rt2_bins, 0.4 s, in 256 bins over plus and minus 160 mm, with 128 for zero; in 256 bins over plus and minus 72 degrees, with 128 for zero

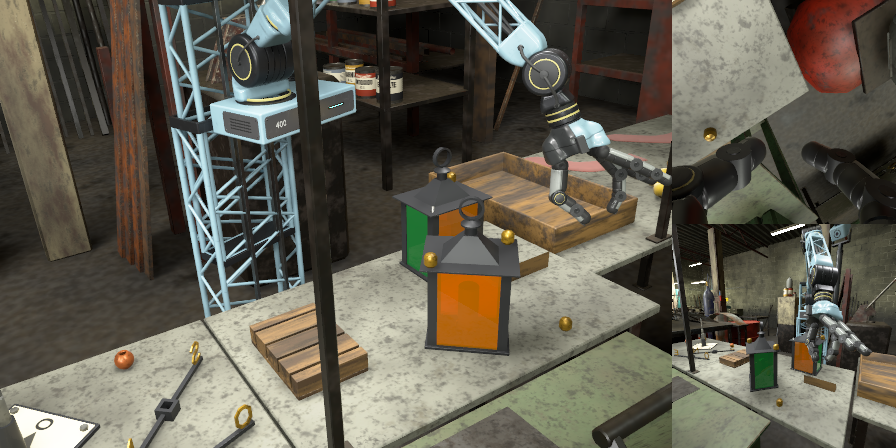R 930 59 979, 42 4 -91, 68 65 35, 31, tips 0 -29 176, 30 120 161, 0 26 178, -30 125 157. Base. Camera 1317 -1059 1486, -63 65 -42, 74 67 -6

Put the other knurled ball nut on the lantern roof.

0 140 72 83 125 151 135 203 128 128 128 128 128 128 128 128 128 128 128 128 128 128 128
